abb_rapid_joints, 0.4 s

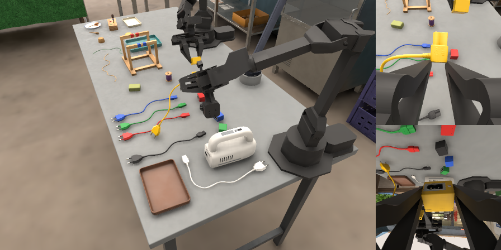R joints 57 12 97 46 33 -67, 288 25 176, 3 77 -64, -100 -2 -7, 34. L joints 17 -5 117 58 66 80, 348 214 198, -5 -80 -60, -100 6 0, 17. Camera 605 912 695, -22 -70 -68, -95 32 -2
T_ROB_R: MoveAbsJ [56.7,12.4,97.3,45.9,33.4,-66.9], vmax, fine, tool0;
T_ROB_R: g_MoveTo 34.1;
T_ROB_L: MoveAbsJ [17.4,-4.8,116.5,57.7,66.4,80.1], vmax, fine, tool0;
T_ROB_L: g_MoveTo 17.3;

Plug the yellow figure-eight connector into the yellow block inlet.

T_ROB_R: MoveAbsJ [57.3,13.9,95.3,69.0,27.0,-84.2], vmax, fine, tool0;
T_ROB_R: g_MoveTo 24.1;
T_ROB_L: MoveAbsJ [14.5,-5.2,121.7,73.6,70.6,69.1], vmax, fine, tool0;
T_ROB_L: g_MoveTo 7.3;
